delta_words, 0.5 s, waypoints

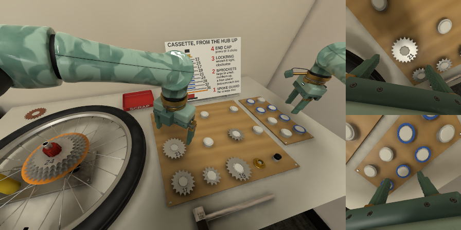R 530 358 443, -1 100 1, 27 -1 96, 63. L 2 331 271, -1 100 1, 84 1 -55, 107. Base. Head -14 43. Camera 441, 0 68 73, 100 0 0

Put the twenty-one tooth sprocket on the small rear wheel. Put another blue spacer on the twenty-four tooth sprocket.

R right 5 down 46 near 3 cw 1 open 1 L right 4 down 75 away 1 ccw 11 B500500500 E502500
